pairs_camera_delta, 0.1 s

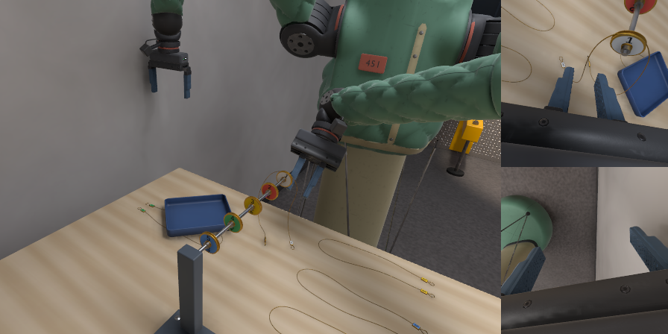R -255 -241 1036, -7 88 47, -93 -22 29, 110. L 104 47 703, -46 87 -17, -88 -43 19, 28. Camera 473, 7 -88 -47

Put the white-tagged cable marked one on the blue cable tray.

R: position x=+0 y=+0 z=+0 rotation rx=+0.0 ry=+0.0 rz=+0.1 | L: position x=-10 y=+21 z=-5 rotation rx=-0.6 ry=+0.1 rz=+0.9
